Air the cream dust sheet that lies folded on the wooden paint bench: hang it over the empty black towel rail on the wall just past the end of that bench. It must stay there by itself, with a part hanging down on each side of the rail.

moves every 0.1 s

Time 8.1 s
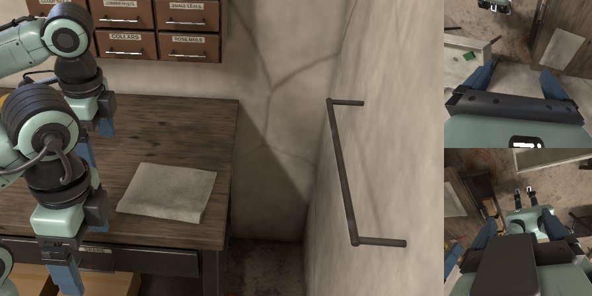C539 R454624338500600500490500400094e399602302 L445624395500600500510500600094e377596385

hold
L502511508
L504528520500501500500
L506543532500502500500
L507549537500502500497
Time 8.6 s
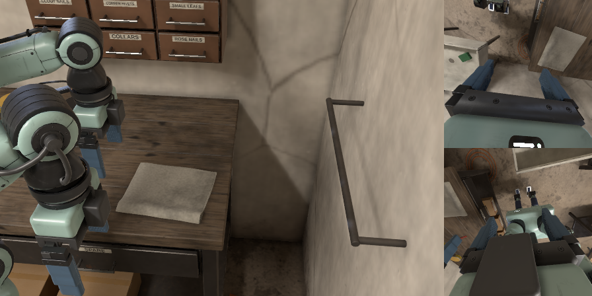C539 R454624338500600500490500400094e399602302 L446634403500600500511500599091e377596386

L508549538500502500500
L508549537500502500500
L507549537
L507549537500502500500
L507550537
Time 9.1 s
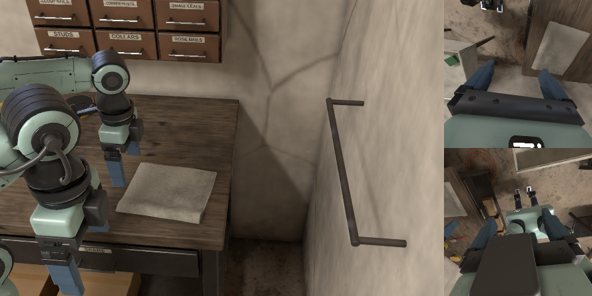C539 R454624338500600500490500400094e399602302 L450656419500600499514501599091e380597391

L508550537501502499497
L507550537501502499500
L507549537
L507549537500502500500
L508549537500502500500
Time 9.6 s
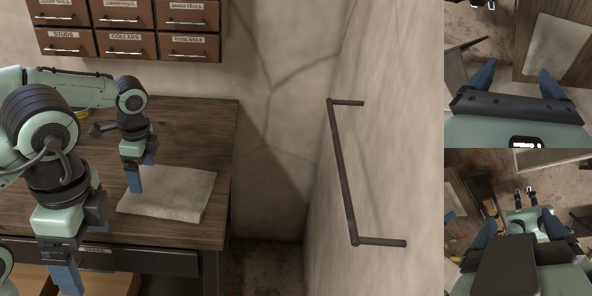C539 R454624338500600500490500400094e399602302 L453679436500600500517501599088e389600401

L508549537
L507549537501502500497
L506538529501502500497
L503522516
hold
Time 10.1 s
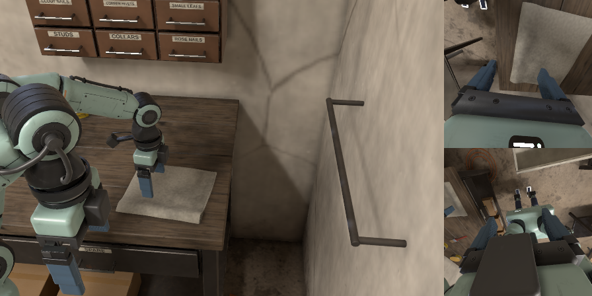C539 R454624338500600500490500400094e399602302 L456695449500600500520500598085e398607412

hold
hold
hold
hold
hold
L500503500
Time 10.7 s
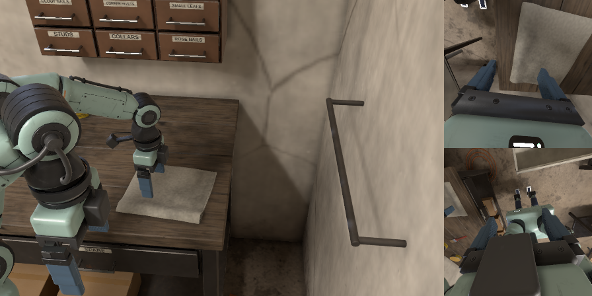C539 R454624338500600500490500400094e399602302 L456695448500600500520500598085e398607412

L501519504500499500500
L501538507
L501552509499498500500
L501555508e515520524
L501552506e514521523
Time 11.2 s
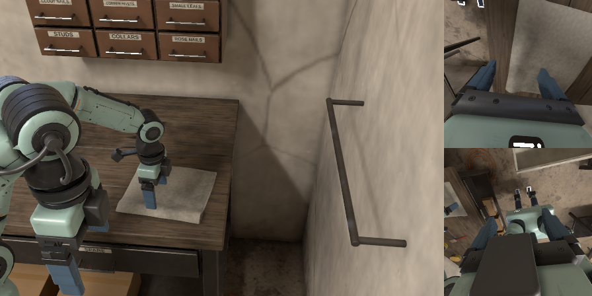C539 R454624338500600500490500400094e399602302 L457711451500600500518501598085e403612418

L501548503e513520520
L501537501e511515514
L500525500e507510509
L500512500
hold
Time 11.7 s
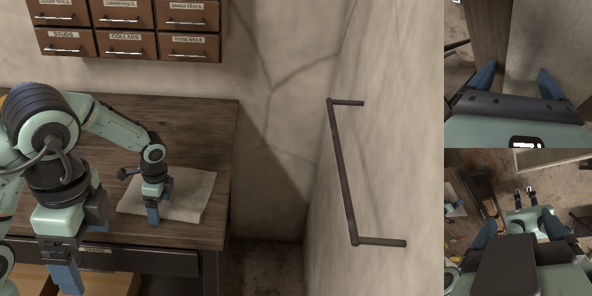C539 R454624338500600500490500400094e399602302 L457726452500600500518500598085e407618425

hold
L500502500500500500500
hold
hold
L499503500
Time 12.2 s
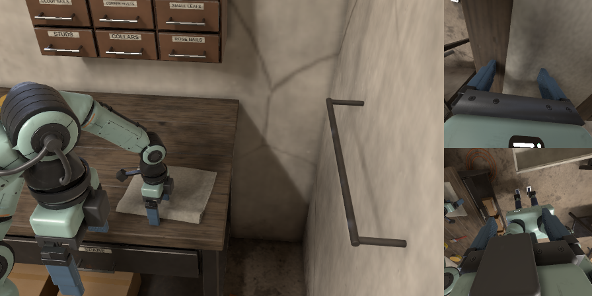C539 R454624338500600500490500400094e399602302 L457726452500600501518499598085e407618424

L499505500
hold
hold
hold
L500504502498500501489
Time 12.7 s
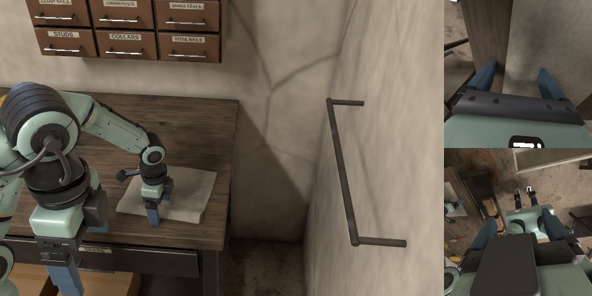C539 R454624338500600500490500400094e399602302 L457726452501600502518498598085e407618424

L500503505498500501477
L501503506
L500503506498500500490
L501504507499500500490
L500504507499500500490
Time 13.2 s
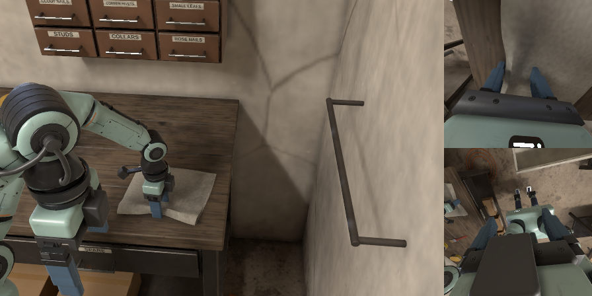C539 R454624338500600500490500400094e399602302 L457726455501600501518499598046e408619425

L501504507499500501490
L500504507499500501490
L501504508499500500490
L500504508499500500490
L500504508499500500490
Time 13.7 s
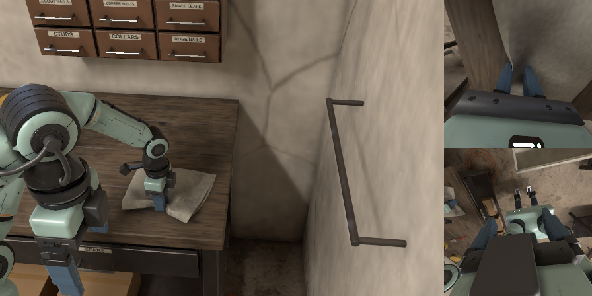C539 R454624338500600500490500400094e399602302 L458726458501600501518499598027e408620427

L500504507499500501490
L500504507499500501490
L500503507500500500491
L500503506500500500491
L500502504500500500494
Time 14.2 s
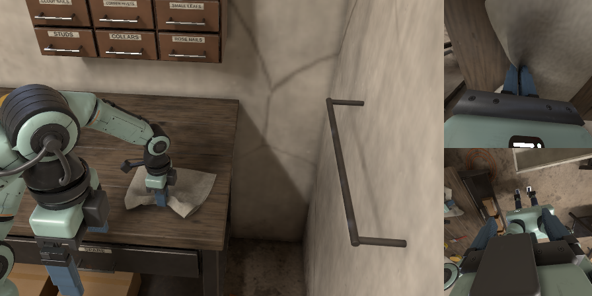C539 R454624338500600500490500400094e399602302 L458726460500600500518500598010e409622428

L500501502500500500495
L500500502
hold
hold
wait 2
L500499500
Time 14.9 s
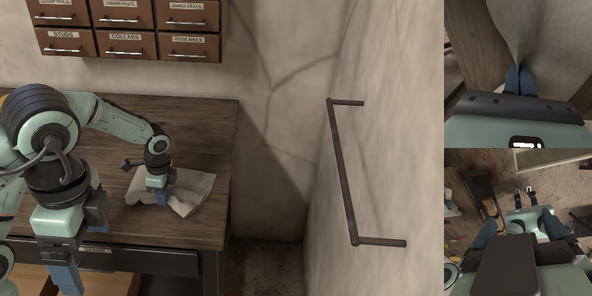C539 R454624338500600500490500400094e399602302 L458726460500600500518500598008e408622428

L500489501
L500476502
L501460506
L502449507
L504446505501503499500
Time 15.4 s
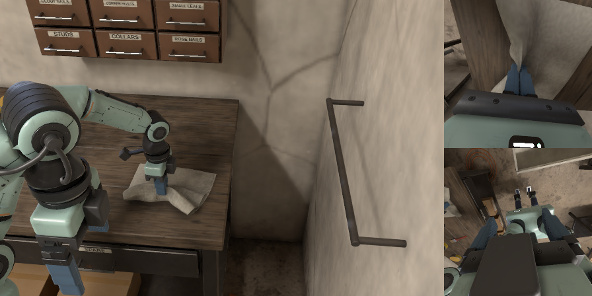C539 R454624338500600500490500400094e399602302 L459714462500600500518499598007e406617424

L507449501503506496500
L510456496506511494500
L513461493508515491500
L514465490509517490500
L515466488510518490500
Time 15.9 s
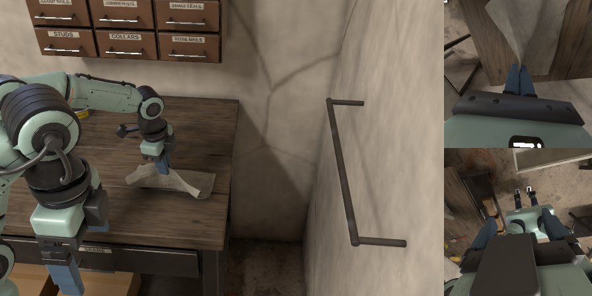C539 R454624338500600500490500400094e399602302 L463696461509599507531490594007e399609415

L516466487510517490500
L516466486510518490500
L517466486509517489500
L516466486509518490500
L516466486509517489500
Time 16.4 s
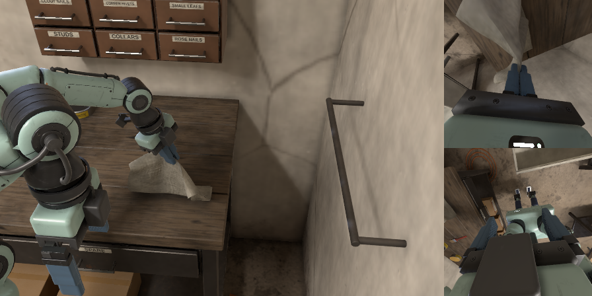C539 R454624338500600500490500400094e399602302 L470679454530594517554468578006e392602405

L516466485509518490500
L516465485510517489500
L516465485510518490500
L515465485510517490500
L516465485509518490490
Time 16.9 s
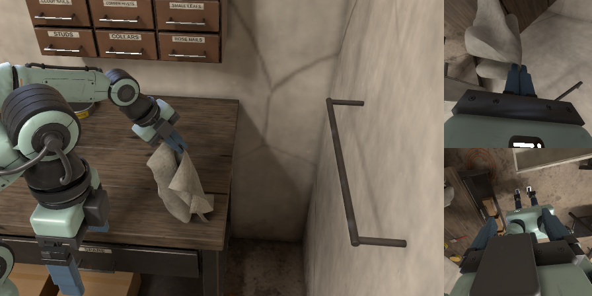C539 R454624338500600500490500400094e399602302 L477665448548586520565450558006e386599398

L516465484509517489500
L516465484509518489500
L516465484510517489500e489498492
L515465484510518490500
L515465484510517490500
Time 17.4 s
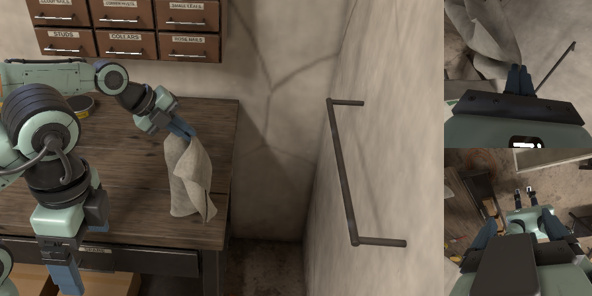C539 R454624338500600500490500400094e399602302 L484649441566573516567433531006e380598394

L515465484509517490500
L513470486508515491500
L510477489506512493500
L506487493504507496500
hold
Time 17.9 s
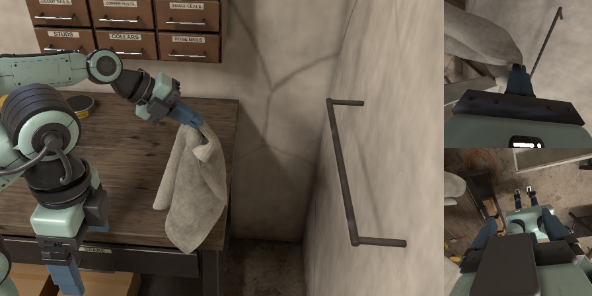C539 R454624338500600500490500400094e399602302 L489636435578562507562422507003e377598395

hold
hold
hold
hold
hold
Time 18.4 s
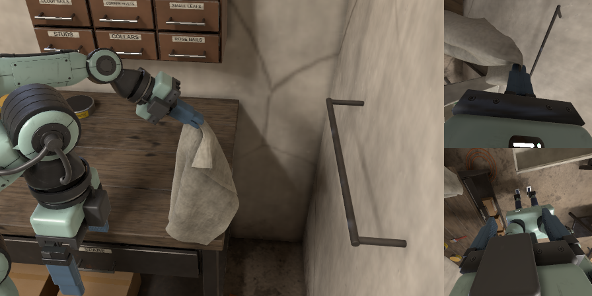C539 R454624338500600500490500400094e399602302 L490635434578562507561421505003e377598395

hold
hold
hold
hold
hold
